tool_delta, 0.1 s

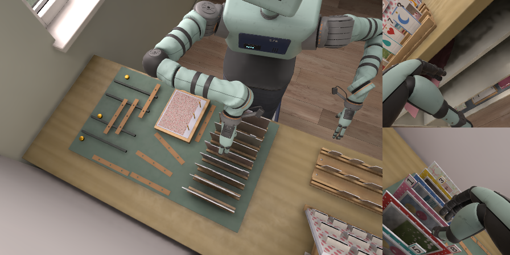R 36 856 275, 0 100 0, -42 0 -91, 22, tips 13 22 105, 18 57 105, 3 57 105. L 521 1111 429, 0 100 1, 26 -1 96, 81, tips 13 10 103, 18 -89 104, 3 -90 105. Base. Camera 1832, -10 92 37, 99 10 0

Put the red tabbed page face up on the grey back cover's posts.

R508508505498501502501t500500500i500501500m500500501 L500500500 B500500500
